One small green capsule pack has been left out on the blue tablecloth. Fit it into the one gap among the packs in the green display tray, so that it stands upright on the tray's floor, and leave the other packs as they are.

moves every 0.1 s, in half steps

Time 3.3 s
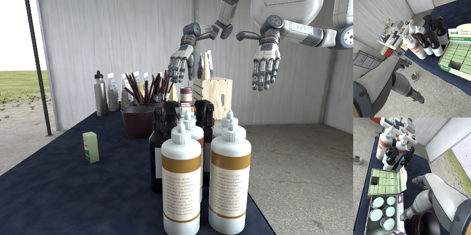C514 R511513462501600499455500410096t515488623i521606624m504606625r487607622l472604602e561455536 L571516426501600500545499589096t515512623i521394624m504394625r487393622l472396602e650477446

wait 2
Ri501500500r500489501l500498501
Ri502500500m501500500r500458494l502476507
Ri502500500m502500500r502437467l506446496
Rm502500500r503449447l507439468
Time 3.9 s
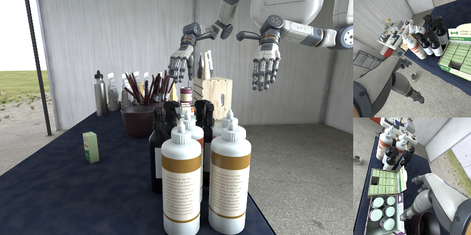C514 R511513462501600499455500410096t515488623i523605624m505606625r488563614l474577609e561455536 L571516426501600500545499589096t515512623i521394624m504394625r487393622l472396602e650477446

Rr502476457l505461455
Rl501488464
Rl500500486
Rr500500498l501500497
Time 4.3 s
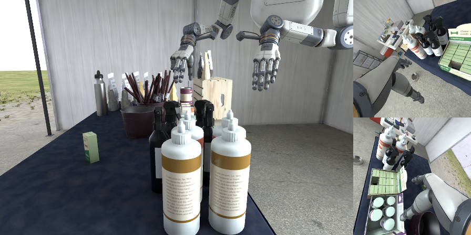C514 R511513462501600499455500410096t515488623i523606624m506606625r490539571l478538564e561455536 L571516426501600500545499589096t515512623i521394624m504394625r487393622l472396602e650477446

Rr501500498l501500498 Le500500483
Rr501500498 Le496500456
Rr500500498 L499500502e494498438
Rl500501499 Le491494435
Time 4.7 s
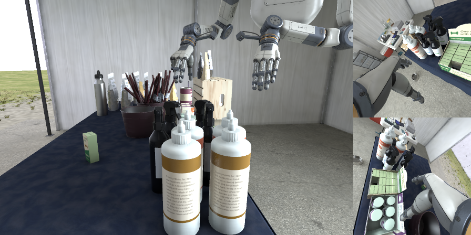C514 R511513462501600499455500410096t515488623i523606624m506606625r491539569l479538561e561455536 L571516426500600500545500589096t515512623i521394624m504394625r487393622l472396602e649477438

Rr500500499 Le488490436
Rr500501499l500501499 L500500500e486488436
Le483486440
R491500496t500511501i500485501m500488500r500501498 L507500497e493488454
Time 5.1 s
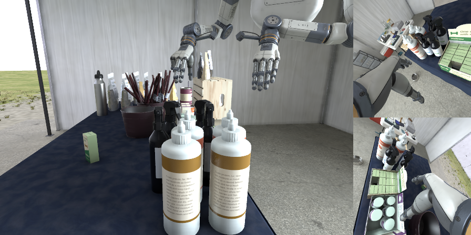C514 R511513462501600499455500410096t515488623i523606624m506606625r490539567l479539560e561455536 L571516426500600500545500590096t515512623i521394624m504394625r487393622l472396602e646474424

R474498489 L522500493e514492473
R452496479502502501500t500513501i501487500m500488500 L541500487502494501500e535494488
R431490469501506503500t500512500i501490500m500488500 L560500481502484501500e552492495
R416486464501508506500t500512500i500495500m500488500 L570500476500480500500e558490497
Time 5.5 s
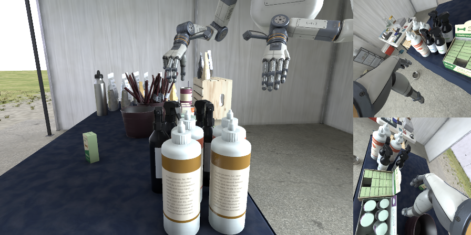C514 R501512458500600500454500411072t515503625i524588625m506591625r490540566l479539560e553458531 L579516423500600501540500592096t515512623i521394624m504394625r487393622l472396602e653473420

R410482462503512507500t500505500i500495500m500495500 L573500475501478498500e559488499
R408480461504514508500t500504500m500496500 L573500475501478498500e558484497
R411478460505514511500t500503500i500497500l500500499 L572500477500480500500e557478488
R411476460505516511500t500502500i500499500 L564500478498486499500e552476485
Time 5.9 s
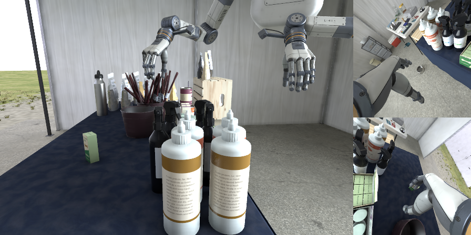C514 R481508449494600503446500416058t515510624i524583625m506583625r490540566l479539560e538462520 L595516418500600501525499597096t515512623i521394624m504394625r487393622l472396602e666469419

R412474461505516511500t500503500i500497500m500498500 L550500484e542478488
R412474461505516511500t499500500i500501500m501500500 L530500489500498500500e529484493
R412474461505516511500t500499500i500501500 L512500496
R412474461505516511500t500499500i500501500m500501500
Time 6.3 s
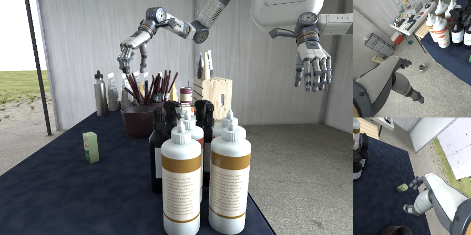C514 R461502441488599509436499423056t515511624i524582625m507582625r490540566l479539559e525462507 L602516415500600501522499598096t515512623i521394624m504394625r487393622l472396602e673465417

R412472461503516509500l500500501
R414470460503514509500
R414470460504510508500
R414470460503508507500
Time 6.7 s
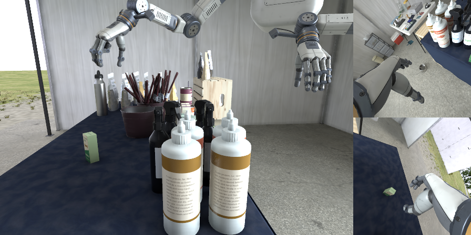C514 R442496433483598514429498430057t515511624i524583625m506583625r490540566l478539560e514456491 L602516415500600501522499598096t515512623i521394624m504394625r487393622l472396602e673466417

R417472462
R428474467
R447482475
R468490483
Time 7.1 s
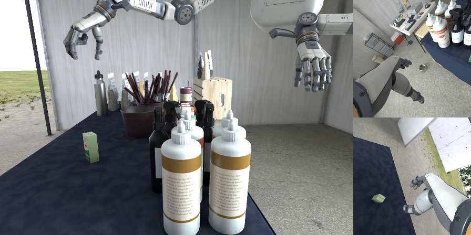C514 R426490426482597515427497432057t515511624i524583625m506583625r490540566l478539560e506446475 L602516415500600500522499598096t515512623i521394624m504394625r487393622l472396602e673466417

R488496492
hold
hold
R500504500 L500504500
